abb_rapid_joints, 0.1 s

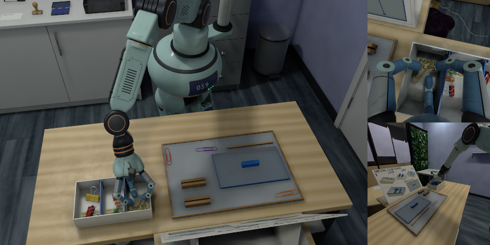R joints 55 53 81 64 30 24, 470 -521 42, 57 -13 -81, -57 -77 -28, 31, tips 0 -24 133, 20 12 132, -20 12 133. Torso joints 309. Base. Camera 1047 -711 982, -59 37 -72, 54 84 -1
MoveAbsJ [54.9,53.3,80.6,64.0,30.2,24.0], vmax, fine, tool0;
g_MoveTo 31.0;
Set_thumb [0.0,-23.8,132.5];
Set_index [20.2,11.7,132.5];
Set_middle [-20.3,11.7,132.6];
Set_torso [308.6];
Set_base [0.0,0.0,0.0];

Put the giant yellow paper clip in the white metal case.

MoveAbsJ [54.8,50.8,81.5,59.9,31.0,27.3], vmax, fine, tool0;
g_MoveTo 31.7;
Set_thumb [0.0,-23.7,132.5];
Set_index [20.7,11.1,132.8];
Set_middle [-20.8,12.0,132.7];
